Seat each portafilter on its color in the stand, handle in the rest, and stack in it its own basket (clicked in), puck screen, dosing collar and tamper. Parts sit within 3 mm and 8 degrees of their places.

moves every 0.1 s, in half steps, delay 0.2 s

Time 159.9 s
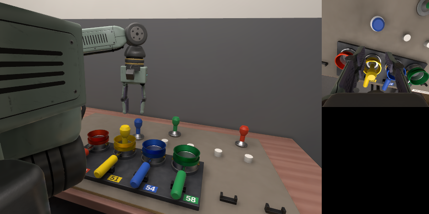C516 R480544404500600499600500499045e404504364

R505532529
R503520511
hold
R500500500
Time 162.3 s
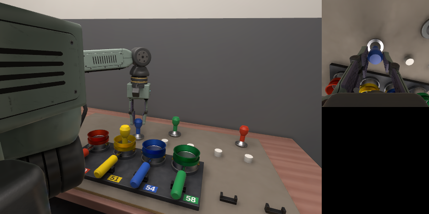C516 R481560414500600500600500499032e405512368

R502460494
R507436485
R513422473
R521424450
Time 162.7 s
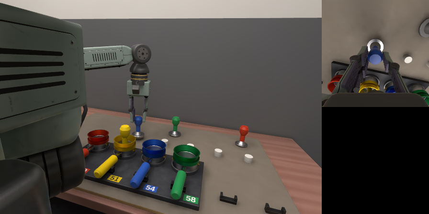C516 R482554414500600500600500499032e406508367

R529440432
R534460418
R536478413e504472487
R539490410e506474489
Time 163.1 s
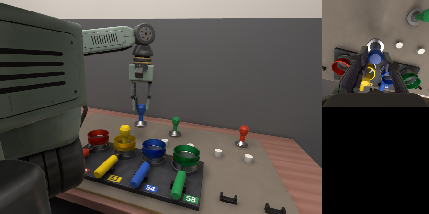C516 R487540402500600501600500499032e407500365

R539498408e508478494
R539502410e511478497
R534506417e515498511
R525508437e517518525
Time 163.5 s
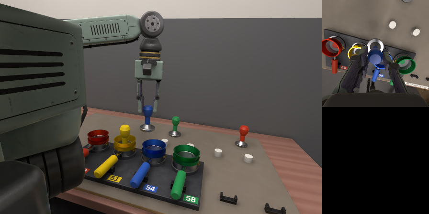C516 R495538382500600501600500499032e409495363

R518512458e514518522
R511514479
R503514492
R500508500
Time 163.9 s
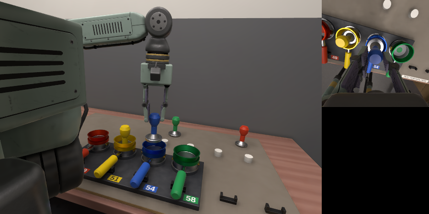C516 R500540370500600501600500499032e412497367

hold
hold
hold
R500508500
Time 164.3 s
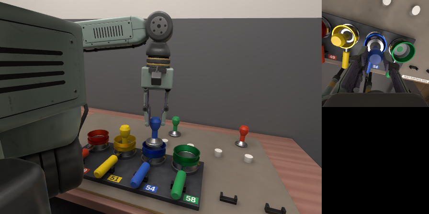C516 R500542370500600500600500499032e411498367

R500520500
R500530500
R499534502
R498536499
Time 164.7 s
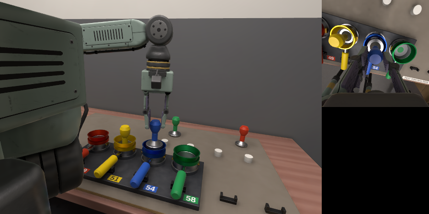C516 R500546370500600500600500499032e411499368

R500534500
R500520500
R500506500
hold
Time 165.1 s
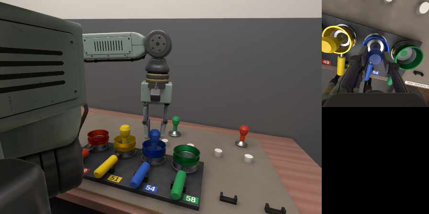C516 R500552370500600500600500499032e410502369

hold
R500500500498500499510
R500500500500500500509
R500502500500500500500
hold
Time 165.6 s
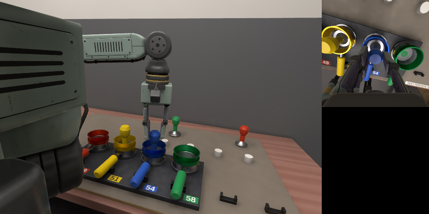C516 R500552370500600500600500499036e410502369

R500500500
hold
R500488500
R500470500
R503462505
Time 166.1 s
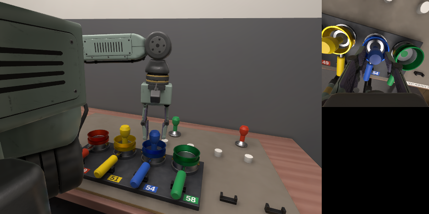C516 R500552370500600500600500499041e410502369

R506466515
R513476538500500500504e517488506
R524484567e529490514
R531492589
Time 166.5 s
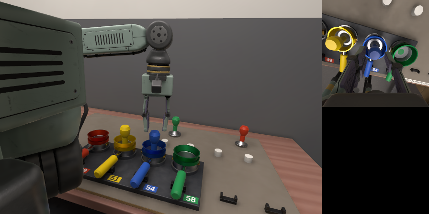C516 R501545372500600500600500499041e413500369

R535498596
R536498601
R538500601
R537502603
